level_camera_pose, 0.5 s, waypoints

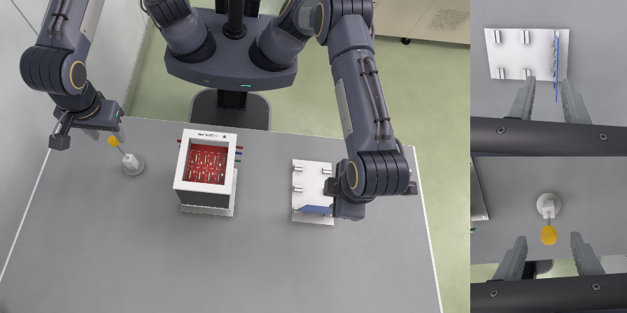R -264 592 295, 0 100 0, -100 0 9, 50. L 256 622 163, 10 99 9, -17 10 -98, 30. Base. Camera 1665, 4 92 39, 100 -4 0
R434648324500600500400500509050 L564655291510599509483510402030 B500500500

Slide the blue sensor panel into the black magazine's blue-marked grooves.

L564666289500600509491509401030
